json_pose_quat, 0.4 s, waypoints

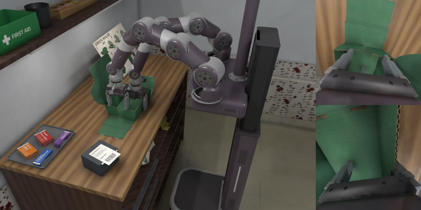R 463 -3 15, 0 0 -100, -100 2 0, 94. L 521 109 89, 2 0 -100, 100 -2 2, 86. Base. Camera -23 1165 908, 24 -78 -57, -96 -29 -1
{"right": {"position": [0.463, -0.003, 0.015], "rotation": [0.001, 0.701, -0.714, 0.000], "gripper": 0.094}, "left": {"position": [0.521, 0.109, 0.089], "rotation": [0.008, 0.716, 0.698, 0.008], "gripper": 0.086}, "base": [0.000, 0.000, 0.000]}

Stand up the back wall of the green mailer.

{"right": {"position": [0.460, -0.003, 0.007], "rotation": [0.014, 0.700, -0.714, -0.012]}, "left": {"position": [0.508, 0.111, 0.075], "rotation": [-0.002, 0.716, 0.698, 0.002], "gripper": 0.061}, "base": [0.001, -0.001, 0.000]}
